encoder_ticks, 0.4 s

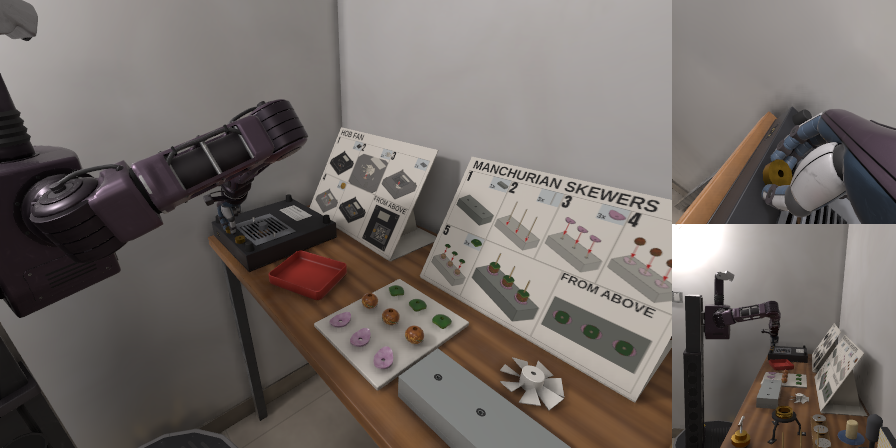R joints 108 23 -124 110 86 -23 16, 437 54 68, 0 0 -100, 29 96 0, 20, tips 12 22 104, 20 55 105, 5 55 105, -8 36 47, -18 35 43. Torso joints 641. Base. Camera -71 -706 491, 71 55 -44, 59 -81 -5
3275,2307,633,3303,3030,1786,2229,20,12,22,104,20,55,105,5,55,105,-8,36,47,-18,35,43,641,0,0,2048

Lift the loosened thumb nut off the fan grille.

3259,2313,644,3307,2993,1776,2257,5,13,34,101,20,49,104,5,49,102,-8,36,47,-18,35,43,640,0,0,2048
